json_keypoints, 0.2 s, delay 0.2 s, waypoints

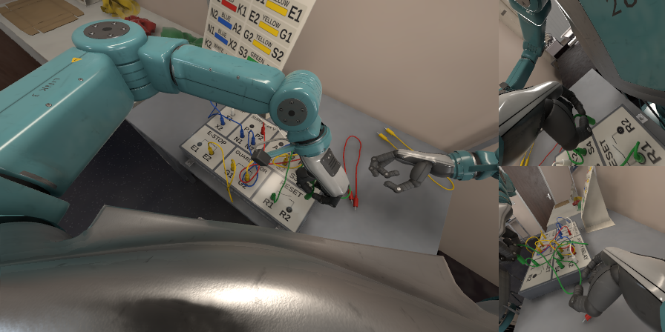R 324 -299 949, -54 62 -56, 83 51 -23, 9, tips 18 30 106, 17 65 108, 7 43 74. L 255 -117 985, -4 0 -100, 48 87 -2, 0, tips 18 -36 106, 20 -54 109, 6 -45 63. Base. Camera 126 9 1354, 44 6 -90, 14 -99 0
{"right": {"points": [389.4, -373.3, 1016.5, 312.1, -306.1, 952.4, 336.2, -291.2, 945.7], "thumb": [17.8, 29.9, 106.5], "index": [17.5, 64.6, 108.1], "middle": [6.6, 43.4, 74.2]}, "left": {"points": [259.4, -116.1, 1105.0, 259.6, -107.9, 984.9, 249.9, -125.4, 985.3], "thumb": [17.8, -36.0, 106.3], "index": [19.9, -53.9, 108.6], "middle": [6.4, -45.1, 63.2]}, "base": [0.0, 0.0, 0.000]}

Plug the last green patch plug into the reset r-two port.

{"right": {"points": [389.9, -354.2, 1018.6, 312.5, -314.8, 934.6, 334.0, -295.0, 929.3], "thumb": [17.5, 29.6, 107.1], "index": [17.4, 64.4, 108.0], "middle": [6.1, 43.6, 73.9]}, "left": {"points": [235.6, -88.8, 1066.5, 245.9, -87.4, 946.5, 231.3, -103.0, 947.0], "thumb": [18.8, -45.3, 101.6], "index": [20.9, -44.5, 102.5], "middle": [6.5, -44.4, 63.5]}, "base": [0.4, 0.6, 0.000]}
